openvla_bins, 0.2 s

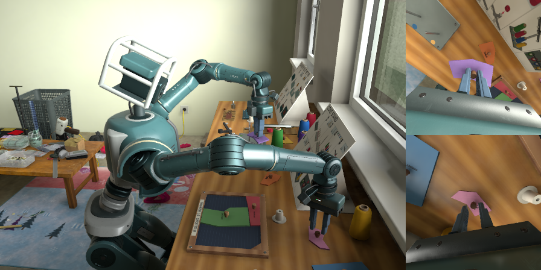R 343 274 1009, 2 93 37, -75 -23 62, 24. L 219 -9 1339, 2 93 37, 41 33 -85, 13. Base. Camera 676, -2 -93 -37

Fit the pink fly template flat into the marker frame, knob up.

129 138 132 128 128 128 56 128 128 128 128 128 128 0 128 128 128
